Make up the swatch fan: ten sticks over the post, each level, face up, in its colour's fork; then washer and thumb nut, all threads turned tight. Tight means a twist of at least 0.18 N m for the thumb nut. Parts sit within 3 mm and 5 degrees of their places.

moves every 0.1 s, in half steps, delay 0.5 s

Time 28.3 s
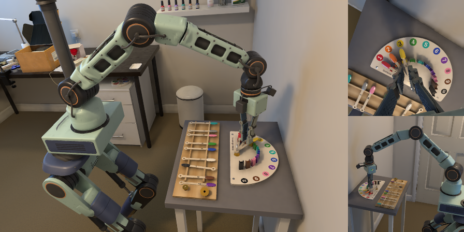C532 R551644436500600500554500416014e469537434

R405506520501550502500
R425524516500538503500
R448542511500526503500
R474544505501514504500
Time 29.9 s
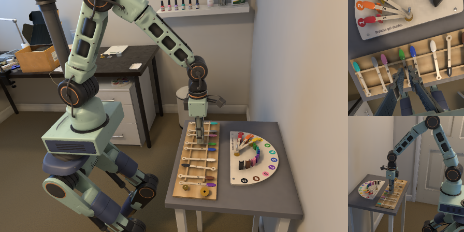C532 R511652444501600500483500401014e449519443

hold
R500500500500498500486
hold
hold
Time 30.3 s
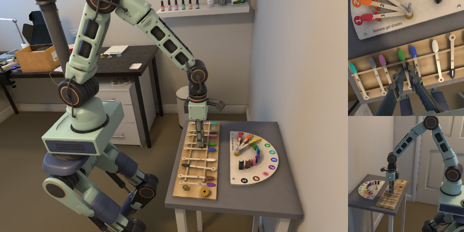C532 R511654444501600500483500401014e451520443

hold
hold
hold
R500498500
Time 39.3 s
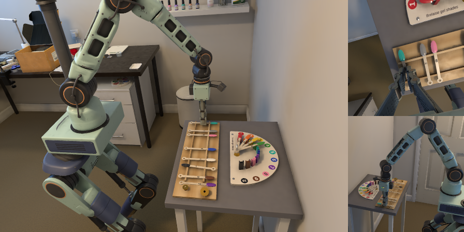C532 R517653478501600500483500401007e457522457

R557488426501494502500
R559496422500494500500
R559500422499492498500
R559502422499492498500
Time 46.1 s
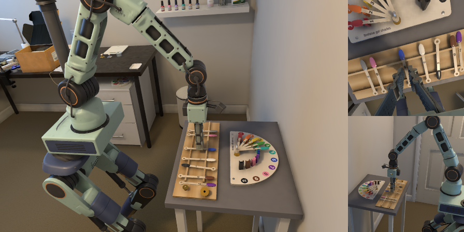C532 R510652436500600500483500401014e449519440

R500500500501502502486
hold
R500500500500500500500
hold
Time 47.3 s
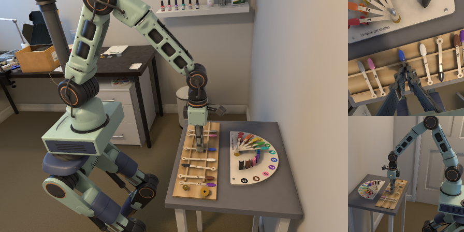C532 R510654436500600500483500402007e450520440

R582476477501508502500
R597496470501510502500
R601500472499510498500
R599502472499510498500
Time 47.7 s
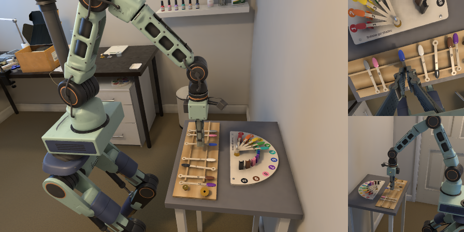C532 R512644435501600500482500402007e445517441

R599502472500510497500
R593504474500510497500
R579504476499508498500
R554512485
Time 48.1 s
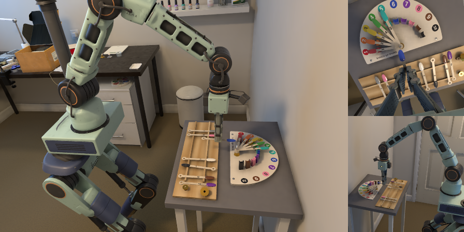C532 R532640430499600500475500403007e457526437

R525520494498502497500
R508514497
hold
hold
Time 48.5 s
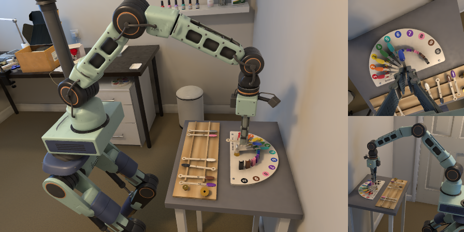C532 R552641424499600501469500405007e471539434

hold
R500502500
R502504499
R502506499
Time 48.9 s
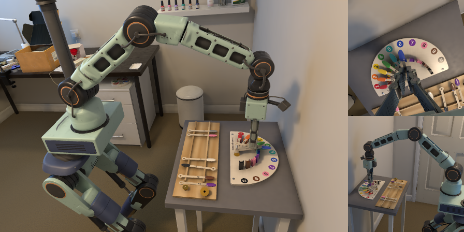C532 R555644423500600500468500405007e473542434

R500510500
R500516500502496499500
R500520497500494500500
R502514499500504500500
R500506500500512500500
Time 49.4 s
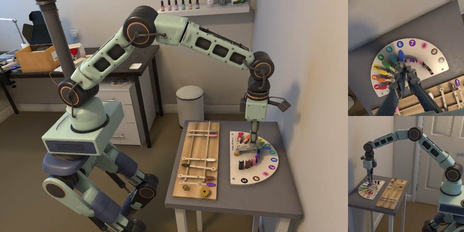C532 R555644423500600500468500405007e474543434

R500502500500500500500
R498502501500488500500
R498502501500498500500
R498502501499512498500
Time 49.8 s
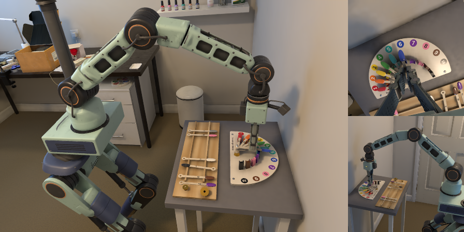C532 R555648423500600500468500405007e475544434

R500504500500506500500
R501504502500496500500
R501504502500496500500
R500500500
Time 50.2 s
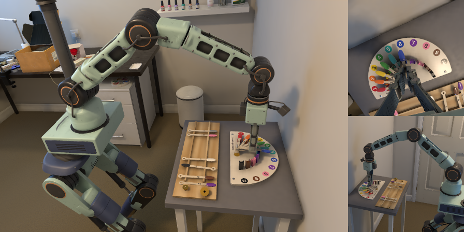C532 R555648423500600500469500405007e475544434

hold
hold
R500504500
R500508500500500500510
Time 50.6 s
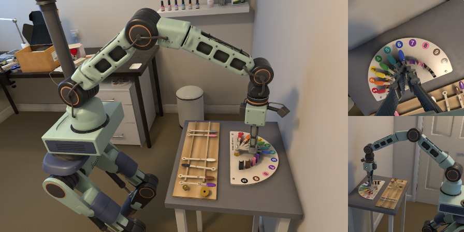C532 R555649423500600500467500405007e475544434

R500506500500500500507
hold
hold
R500498500
R500490500
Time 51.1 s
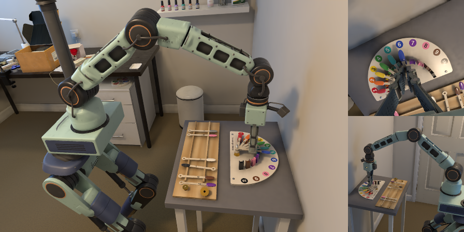C532 R555649423501600500468500405007e475544434

R499478498
R486460491499498498500
R467452482499496496500
R443464470498496491500
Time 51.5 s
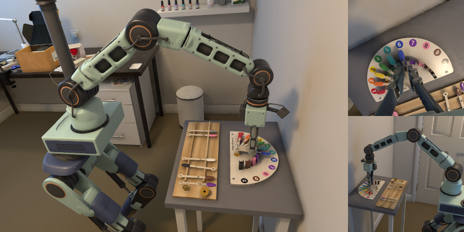C532 R555650423501600500468500405014e475544434

R423486460497494490500
R413498453496492488500
R413500453496492488500
R415498456496494488500
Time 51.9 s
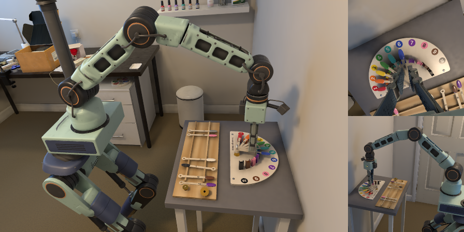C532 R553643422502600500469500405014e470538433

R415500456497494490500
R414500454497492490500
R417502455497492490500
R418506456499494488500
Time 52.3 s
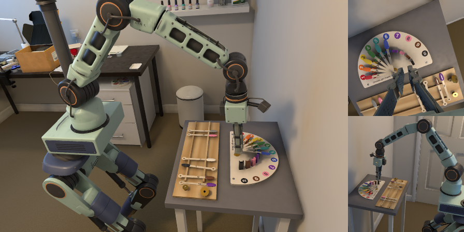C532 R536640413511599497473500404014e453524431

R424516461499494488500
R448534474
R472546486499498498500
R490544493
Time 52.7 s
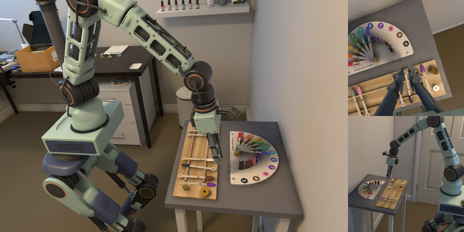C532 R517640403520598496479500402014e437516430

R496530498
R498514501500500500500
hold
hold
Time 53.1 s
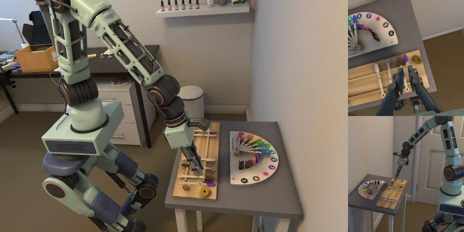C532 R504646395527596496482501402014e431515426

hold
R502510499
R502518499
R500518500
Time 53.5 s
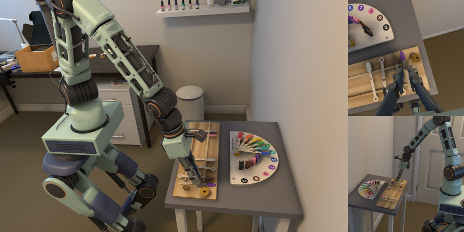C532 R503651395528596495482500402014e433517423

R500514500
R500510500
R500506500
hold
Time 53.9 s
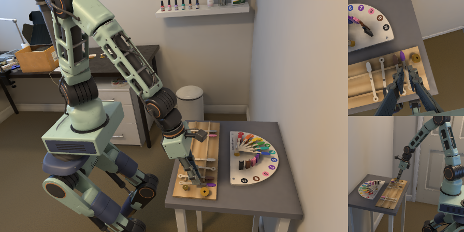C532 R503652395528596495482500402014e434518422

hold
R500504500500500500486
hold
hold
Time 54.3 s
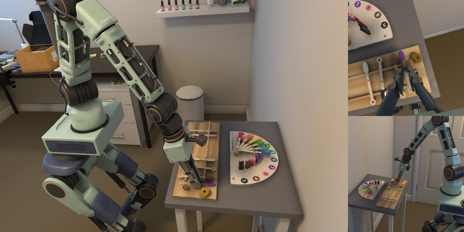C532 R503655395528596495482500402014e435519422

hold
hold
hold
R500500500
R500490500
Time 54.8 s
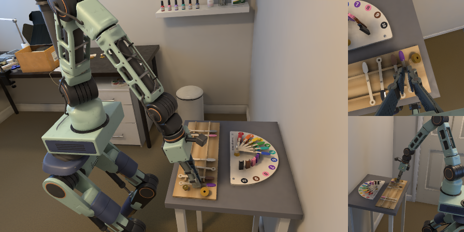C532 R503655395528596495482500402007e435519422

R500474500
R503448500
R512430506500502500500
R540440520500510500500
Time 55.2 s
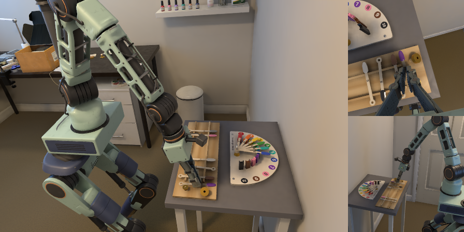C532 R503655395528596495483500402006e435519422

R568462535500518500500
R584484543501522502500
R589494546500524500500e558516522
R592500547499526498500e562522524
